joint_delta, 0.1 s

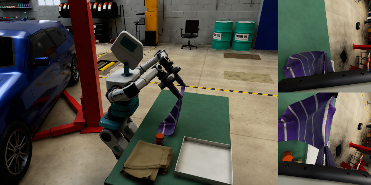R joints 124 37 -91 110 -97 87 -16, 525 -129 336, 66 0 -75, 75 0 66, 7. L joints 126 28 -93 107 84 -86 -11, 525 81 336, 66 0 -75, 75 0 66, 5. Torso joints 286. Base. Camera 707 -1528 1022, -30 86 -42, 95 32 -3

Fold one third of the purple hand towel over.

R528480512479481509502500 L526512512486485500470495 B500500500
